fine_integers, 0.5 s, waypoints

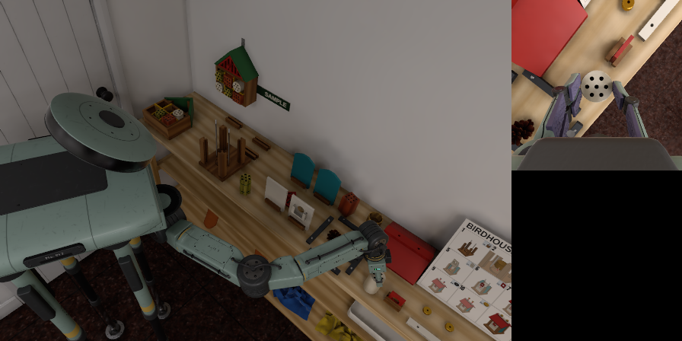R 855 -371 103, 32 -16 -93, -43 -90 0, 50. Base. Camera 202 -696 1187, 30 61 -73, 92 -38 6
85525,-37072,10278,29338,-6701,5429,5037,0,0,0

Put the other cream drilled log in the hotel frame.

84776,-31242,17587,29582,-4914,5419,4111,3,6,4
